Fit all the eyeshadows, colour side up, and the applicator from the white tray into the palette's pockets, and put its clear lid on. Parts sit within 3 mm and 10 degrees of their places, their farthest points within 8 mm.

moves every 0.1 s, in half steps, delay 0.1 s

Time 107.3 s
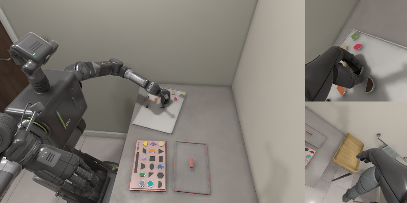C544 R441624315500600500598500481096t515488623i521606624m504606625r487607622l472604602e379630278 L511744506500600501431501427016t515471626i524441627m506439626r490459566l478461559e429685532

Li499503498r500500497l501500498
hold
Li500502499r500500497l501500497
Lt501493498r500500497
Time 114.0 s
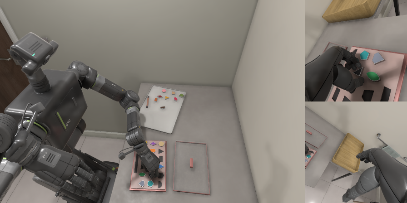C544 R441624315500600500598500481096t515488623i521606624m504606625r487607622l472604602e379630278 L486740375500600500430500571025t516476624i524436626m507435625r490459560l479460555e456701470

L508462544500512500500t499497500m500499500r500501503l500501503
L513468573500514500500t499497500i500498500l501502503
L515480597500514500500r500501503l501501503
L518490609499514501500t500499500r500500502l500500502e492472606
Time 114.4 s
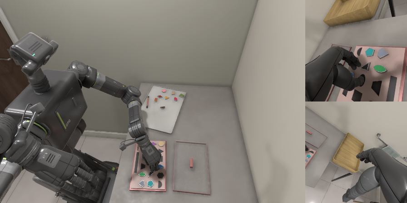C544 R441624315500600500598500481096t515488623i521606624m504606625r487607622l472604602e379630278 L487734380500600500435500576025t515474624i524434626m507435625r490459563l478460557e458697479

L518496611499516501500t500499500r500500502
L519498613500516500500l500500501
L518498611500514500500r500500501
L518498611500514500500
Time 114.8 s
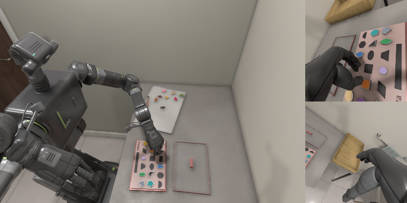C544 R441624315500600500598500481096t515488623i521606624m504606625r487607622l472604602e379630278 L491732402500600500443500582024t515473624i524434626m507434625r490460565l478461559e455691500

L518500611500514500500
L519500610500514500500
L521500611501514501500
L519500613501514501500
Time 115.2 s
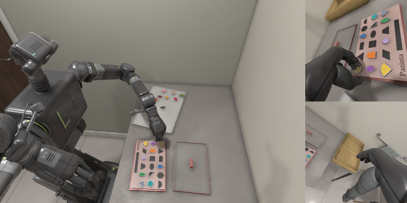C544 R441624315500600500598500481096t515488623i521606624m504606625r487607622l472604602e379630278 L494732425501600500452501588023t515472624i524434626m507434625r490460566l479461560e448683518

L518498611500514500500
L518500611500516500500
L519500610500516500500
L521500611500516500500
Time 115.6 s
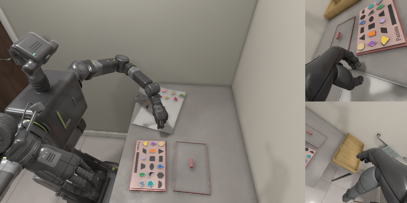C544 R441624315500600500598500481096t515488623i521606624m504606625r487607622l472604602e379630278 L498732447500600500460500592023t515472624i524434626m507434625r490460566l479461560e440675530

L518500611500514500500
L518500611501514501500
L518502609501516501500
L518508603500516500500
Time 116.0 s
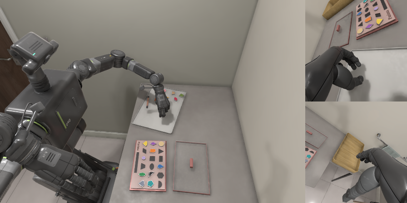C544 R441624316500600500598500481096t515488623i521606624m504606625r487607622l472604602e379630278 L502732473500600500471500596023t515472624i524434626m507434625r490460566l479461560e433670536

L516516593500516500500e497494503
L513524573500514500500
L509530551500514500500
L505530524501512501500
